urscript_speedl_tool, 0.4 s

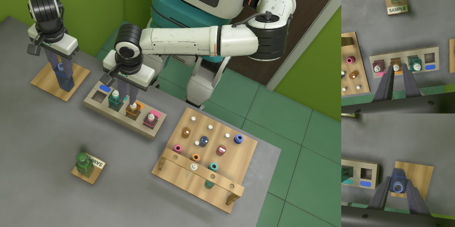R -231 867 584, 0 100 -1, -90 1 44, 38. L -20 837 481, 0 100 0, -90 0 44, 21. Base. Camera 1008, 11 88 46, 99 -13 0

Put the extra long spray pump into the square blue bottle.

speedl(in_tool([-0.032, -0.184, -0.133, -0.01, -0.01, 0.00]), a=5) # right
rq_move(190) # right
speedl(in_tool([0.075, -0.219, -0.015, -0.01, 0.00, 0.00]), a=5) # left
rq_move(204) # left
set_base([0.000, 0.000, 0.000])
